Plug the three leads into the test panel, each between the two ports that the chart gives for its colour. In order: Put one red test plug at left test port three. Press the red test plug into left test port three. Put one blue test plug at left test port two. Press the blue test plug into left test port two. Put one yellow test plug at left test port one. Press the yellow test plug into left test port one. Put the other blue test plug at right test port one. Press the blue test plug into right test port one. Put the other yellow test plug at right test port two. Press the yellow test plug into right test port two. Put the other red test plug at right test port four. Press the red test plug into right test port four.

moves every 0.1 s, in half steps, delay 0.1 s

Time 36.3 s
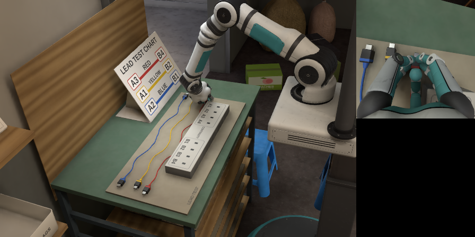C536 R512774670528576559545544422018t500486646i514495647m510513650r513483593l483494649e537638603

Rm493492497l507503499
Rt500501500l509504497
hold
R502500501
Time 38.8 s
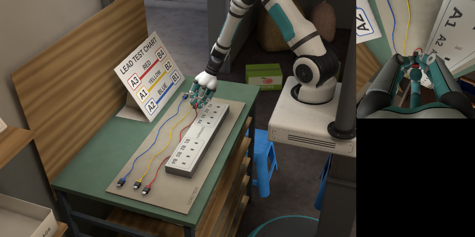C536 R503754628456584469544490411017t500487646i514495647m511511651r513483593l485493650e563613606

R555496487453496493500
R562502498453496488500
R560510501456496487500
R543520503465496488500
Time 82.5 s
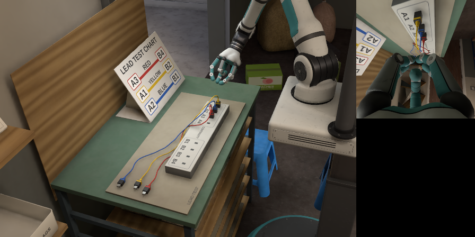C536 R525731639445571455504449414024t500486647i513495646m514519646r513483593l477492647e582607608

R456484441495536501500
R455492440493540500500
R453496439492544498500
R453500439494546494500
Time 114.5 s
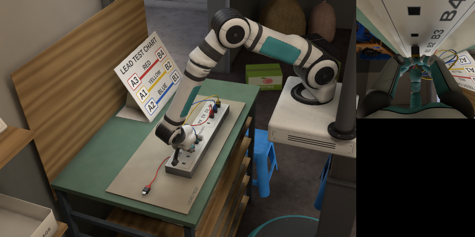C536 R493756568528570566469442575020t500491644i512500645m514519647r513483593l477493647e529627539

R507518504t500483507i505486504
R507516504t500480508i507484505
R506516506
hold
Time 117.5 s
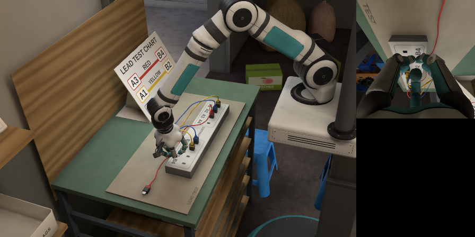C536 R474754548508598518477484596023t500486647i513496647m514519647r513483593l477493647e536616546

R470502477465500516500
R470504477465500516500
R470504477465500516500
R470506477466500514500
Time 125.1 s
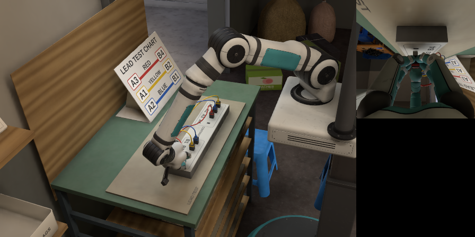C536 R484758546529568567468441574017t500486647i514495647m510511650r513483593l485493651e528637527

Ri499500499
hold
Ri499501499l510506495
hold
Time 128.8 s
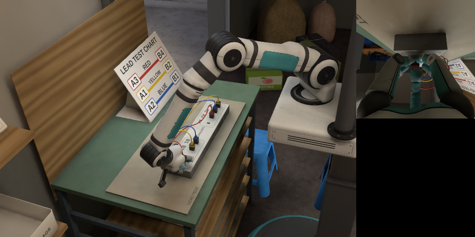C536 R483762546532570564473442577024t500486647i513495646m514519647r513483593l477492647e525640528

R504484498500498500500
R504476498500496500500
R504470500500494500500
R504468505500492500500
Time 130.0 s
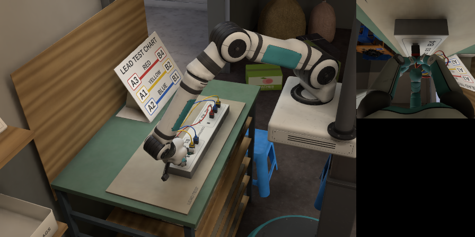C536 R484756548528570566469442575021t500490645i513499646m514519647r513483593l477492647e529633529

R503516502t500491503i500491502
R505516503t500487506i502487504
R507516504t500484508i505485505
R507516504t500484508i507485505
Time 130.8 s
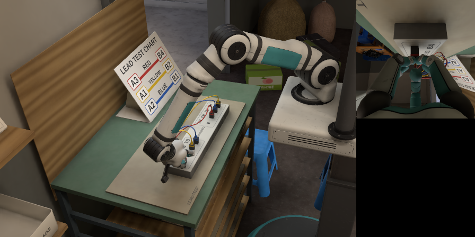C536 R484757547528570566469442575022t500489645i511497646m514519647r513483593l477492647e528635529

Rt500493504i509496502
Rt500488506i511491505
R505506508t500483508i513486507
R505500508t500478509i510484506
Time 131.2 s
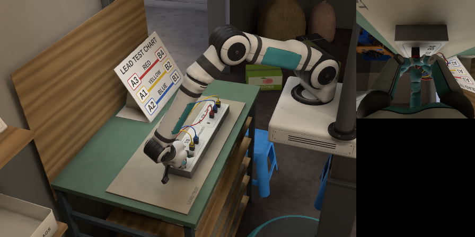C536 R484758547528570566469442575021t500491644i512498644m514519647r513483593l477492647e528635528

R503488499498498503500
R501478487497496505500
R502468473493492508500t500502499i498506500
R504460467490490513500
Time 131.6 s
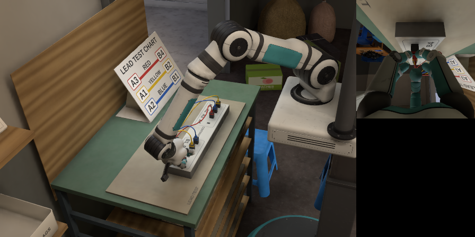C536 R484753545523573565468443576031t500475651i520487649m514519647r513483593l477492647e531630528

R511454467483488516500
R519454472477484519500
R526452476474484519500t500501500
R530452478471486520500
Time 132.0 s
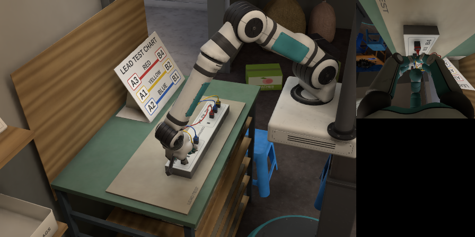C536 R486744538506584554467450580024t500486646i514496647m514519647r513483593l477492647e543614530

R531454479471488520500
R533454480473488521500
R533454480473488521500
R532456482473490521500
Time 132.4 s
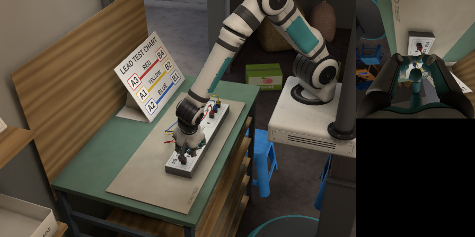C536 R492735532488593536466462586023t500486647i513496647m514519647r513483593l477492647e561599537

R531458484473490521500
R527464486474492519500
R520476491483494513500
R509486496491496506500
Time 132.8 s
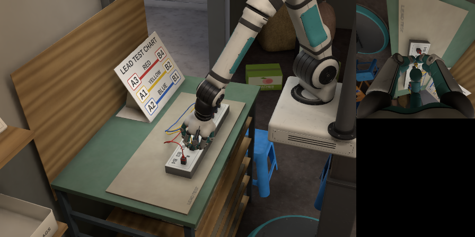C536 R497727529473595518465473590023t500486647i513496647m514519647r513483593l477492647e575591544

R503494499496498502500
hold
hold
hold
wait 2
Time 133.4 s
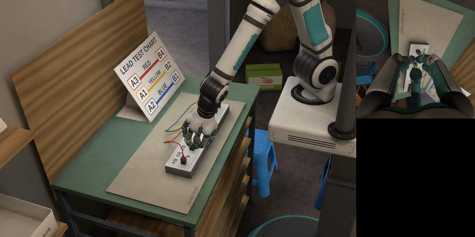C536 R497727528472595517464474590023t500486647i513496647m514519647r513483593l477492647e577590544

hold
R502500501
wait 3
Rt500489498i507497500m504506499r498503511l492498499
Rm505508500r496504514l491497500
Rt500487500i507497500m506508501r496505514l490497501
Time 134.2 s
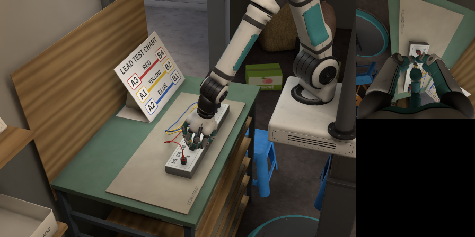C536 R497727528472595517464474590028t500481646i516495647m516522646r512484598l474491646e576590544

Rt500481502i507498499m507510501r495506513l488496501
Rt500479502i507498499m507510501r495507513l488496501
Rt500479501i508498500m507510501r495507513l488496501
Rt500479499i510497501m508510500r494508512l488496500
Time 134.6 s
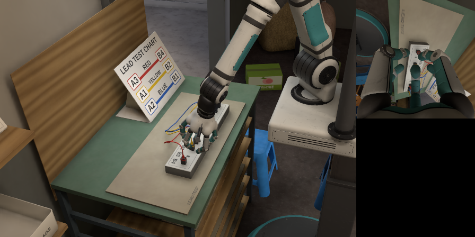C536 R497727528472595517464474590046t500458647i524492646m524533647r506491615l460487647e576590544

Ri511496502m507510500r494509512l488496500
Ri511496501m507510499r493510511l489496499
Rt500498500i511496501m505507499r493510511
Ri511496500r492511510l496499499
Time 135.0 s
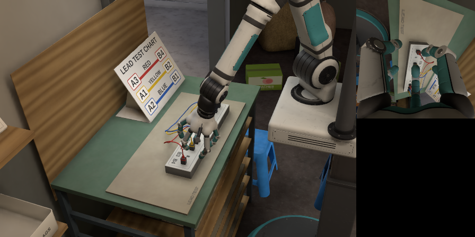C536 R497727528472595517464474590061t500441646i536488647m532545647r499502629l447482647e576590544

Ri512496500m502502500r492511509
Ri512497500m501501500r491512509
Ri512497499r491512507
Rr491513507
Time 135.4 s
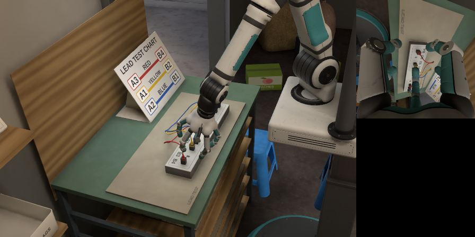C536 R497727528472595517464474590075t500441646i550484648m535547647r489515641l444482646e576590544

Rr491512505
Rr492512503
Rr493510501
Rr493510501
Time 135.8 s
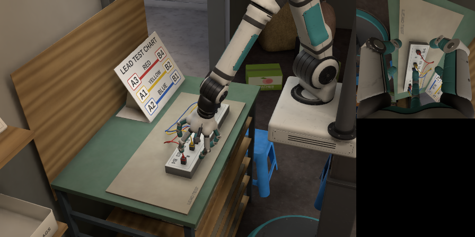C536 R497727528472595517464474590087t500441646i556482647m535548647r479529647l444482646e576590544

Rr492510500
Rr492510500
Rr493510499
Rr494508499
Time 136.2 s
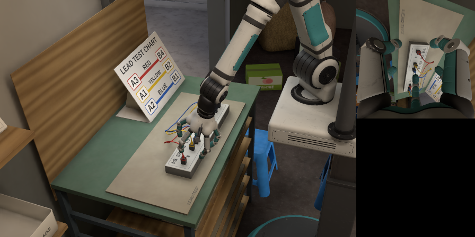C536 R497727528472595517464474590096t500441646i557482647m535548647r470541647l444482646e576590544

hold
hold
hold
hold
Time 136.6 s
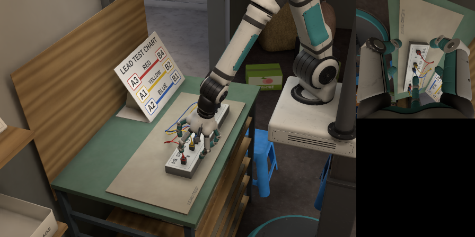C536 R497727528472595517464474590101t500441646i557482647m535548647r466546647l444482646e576590544

done
